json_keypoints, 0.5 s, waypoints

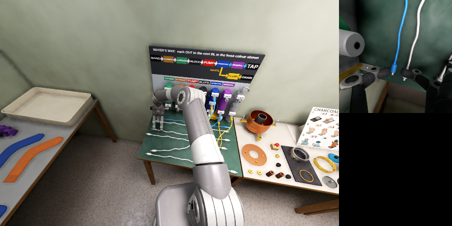R 786 128 809, 18 1 -98, -97 18 -18, 24, tips 0 -25 158, 30 125 156, 0 23 160, -30 127 155. Base. Head -8 48. Camera 18 145 1711, 66 -9 -74, -14 -99 0
{"arm": {"points": [764.1, 127.1, 926.6, 807.7, 124.0, 812.6, 764.9, 132.1, 804.6], "thumb": [0.0, -25.0, 157.9], "index": [30.3, 125.1, 156.4], "middle": [0.0, 22.6, 160.4], "ring": [-30.3, 126.8, 154.9]}, "base": [0.0, 0.0, 0.000], "head": [-0.141, 0.838]}

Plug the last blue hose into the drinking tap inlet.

{"arm": {"points": [782.8, 121.8, 903.2, 806.7, 121.1, 783.6, 764.0, 131.6, 783.0], "thumb": [0.0, -24.4, 158.1], "index": [30.3, 124.5, 156.9], "middle": [0.0, 22.4, 160.5], "ring": [-30.3, 125.0, 156.7]}, "base": [0.1, 0.0, 0.000]}
